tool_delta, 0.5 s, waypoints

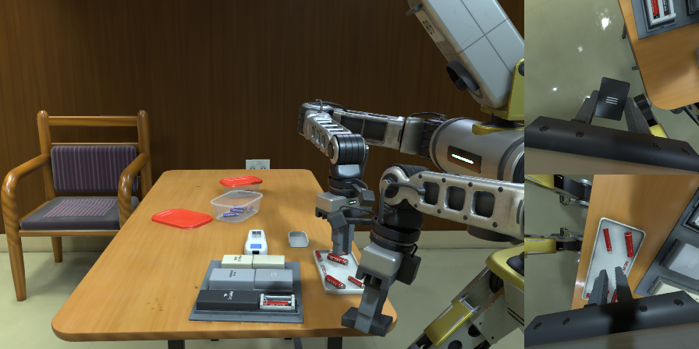R 166 374 911, 0 100 1, -85 0 -53, 14. L 162 374 641, -20 98 2, 51 9 86, 45. Base. Camera 438, 0 23 97, 100 0 0

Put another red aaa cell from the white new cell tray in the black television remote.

R541504505499501505500 L500500500500500500490
